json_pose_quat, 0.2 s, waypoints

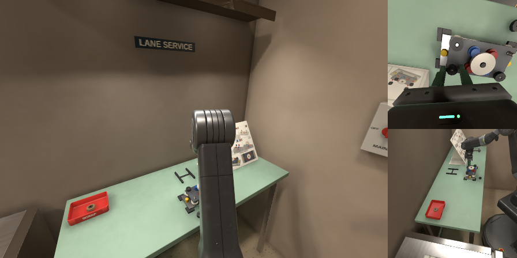R 586 145 58, 1 0 -100, -89 46 0, 33. Base. Camera -79 28 606, 90 27 -35, 29 -96 0
{"arm": {"position": [0.586, 0.145, 0.058], "rotation": [0.003, -0.521, 0.853, 0.000], "gripper": 0.033}, "base": [0.000, 0.000, 0.000]}

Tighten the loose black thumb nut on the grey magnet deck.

{"arm": {"position": [0.586, 0.144, 0.059], "rotation": [0.001, -0.722, 0.692, -0.003]}}
